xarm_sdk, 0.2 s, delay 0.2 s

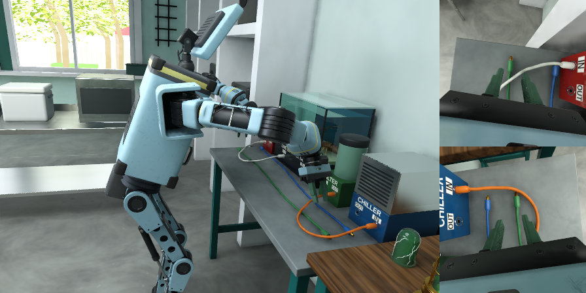R 517 -424 911, 8 -49 -87, -99 -15 -1, 36. L 490 386 914, 5 50 -86, 100 -10 0, 36. Base. Camera -112 -1278 1415, 26 91 -31, 97 -25 6
right.set_servo_cartesian([516.7, -423.5, 911.4, -179.3, -30.1, -81.9])
right.set_gripper_position(281)
left.set_servo_cartesian([490.0, 385.5, 914.4, -179.9, -30.3, 84.5])
left.set_gripper_position(281)
base.move(0.0, 0.0, 0.0)

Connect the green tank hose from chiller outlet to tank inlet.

right.set_servo_cartesian([516.1, -434.0, 902.0, -179.4, -30.1, -83.4])
left.set_servo_cartesian([489.4, 394.0, 904.4, -179.9, -30.3, 85.5])
base.move(0.0, -0.4, 0.0)
